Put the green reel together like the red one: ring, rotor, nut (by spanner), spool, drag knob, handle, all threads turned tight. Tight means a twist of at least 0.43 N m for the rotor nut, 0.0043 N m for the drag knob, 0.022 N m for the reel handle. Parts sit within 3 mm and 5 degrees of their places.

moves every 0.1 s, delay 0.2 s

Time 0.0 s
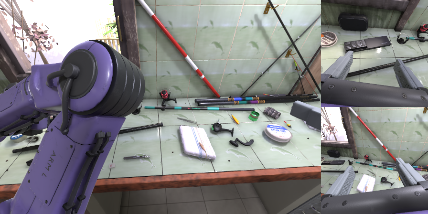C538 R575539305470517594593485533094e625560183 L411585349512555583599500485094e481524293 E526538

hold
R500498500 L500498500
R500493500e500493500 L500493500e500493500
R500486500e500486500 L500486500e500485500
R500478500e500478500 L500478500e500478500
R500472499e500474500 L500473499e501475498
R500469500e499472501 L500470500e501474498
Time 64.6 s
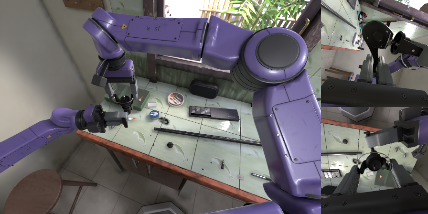C551 R469591335501600499400501501071e547536304 L472604322600501505500401513014e372590249 E491550

R499500502
R499500503
hold
R501499500
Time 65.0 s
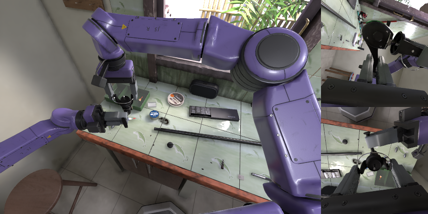C551 R469591335501600499400501501071e547536304 L472604322600501505500401513014e372590249 E491550

R503499498
R504499498
R502500499
R499500501500503500500
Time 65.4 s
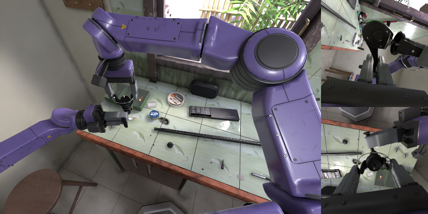C551 R469591335501600499400501501071e547536304 L472604322600501505500401513014e372590249 E491550

R498501501500521500500
R499501501500542500500
R500501500500556501500
R501500500500560501500
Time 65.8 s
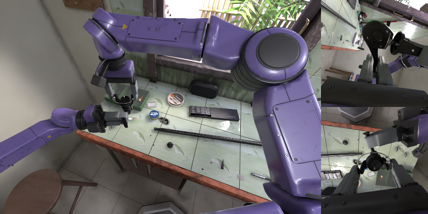C551 R469591335501600499400501509071e547536304 L472604322600501505500401513014e372590249 E491550

R501500500501561501500
R500500500500561500500
R500500500500561500500
R500499500500560501500
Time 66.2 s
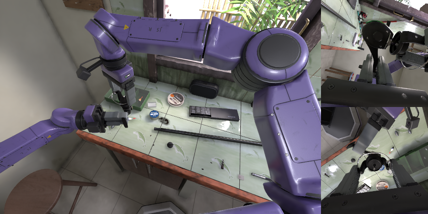C551 R469591335499600499432500573071e548537304 L472604322600501505500401513014e372590249 E491550

R501499500500560501500
R501499500500561501500
R501500500500561500500
R500500500500561500500e499495497
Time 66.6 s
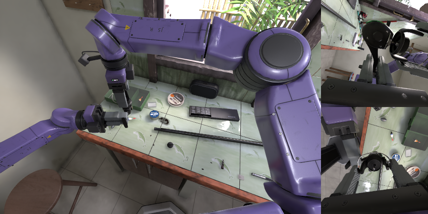C551 R469591335498600500502500600071e549536305 L472604322600501505500401513014e372590249 E491550

R500500499500561500500
R500500499501557500500
R500500499501539500500
R500499500500519500500
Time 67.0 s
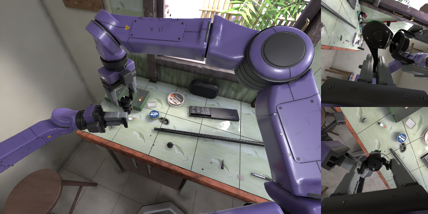C551 R470591335498600501571500570071e549535304 L472604322600501505500401513014e372590249 E491550

hold
hold
hold
R501501500501497501500
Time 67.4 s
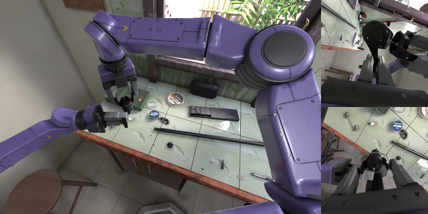C551 R469591335499600502591500542071e548535304 L472604322600501505500401513014e372590249 E491550

R502502501501491500500
R502504500500486500500
R500505500500484500500 L501499500
R499506499500484500500
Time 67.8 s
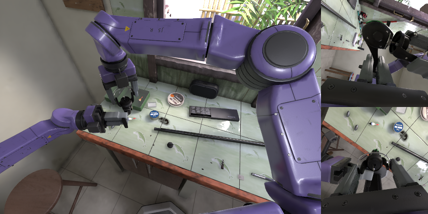C551 R470592335498600502588500548071e549535304 L472604322600501505500401514014e372590249 E491550

R498505498500483500500
R498503498500483499500
R500503499500483499500
R501503500500485500500
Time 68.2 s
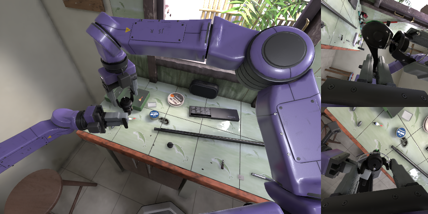C551 R469592335498600502577500564071e549536304 L472605322600502505501401515014e372590249 E491550

R502504501500489500500
R502504501500492500500
R501504501500494500500
R501503501500495500500
